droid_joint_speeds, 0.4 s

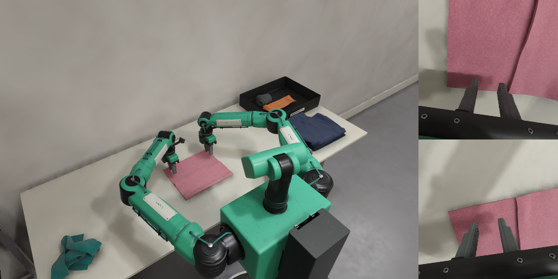R joints 96 23 -104 69 -76 86 -47, 703 -152 903, -12 0 -99, -99 0 12, 33. L joints 93 18 -99 68 100 -87 -40, 694 86 904, -10 0 -99, -99 -1 10, 32. Torso joints 574. Base. Camera -335 492 2039, 64 -40 -65, -55 -83 -3

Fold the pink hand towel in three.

[0.00, -0.01, 0.00, -0.03, -0.02, -0.01, -0.02, 0.70, 0.00, -0.01, 0.00, -0.03, -0.02, 0.01, -0.02, 0.71, 0.000, 0.000, 0.000, 0.000]
